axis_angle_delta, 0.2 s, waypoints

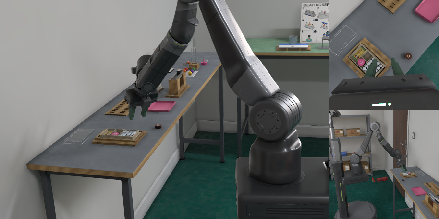R 526 -346 79, 30 -39 -87, -79 -61 0, 40. Base. Camera 191 1225 622, 14 -94 -31, -99 -13 -5

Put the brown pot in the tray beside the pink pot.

position: -4.3 -2.6 0.2; rotation: 0.04 0.07 -1.00 7.5
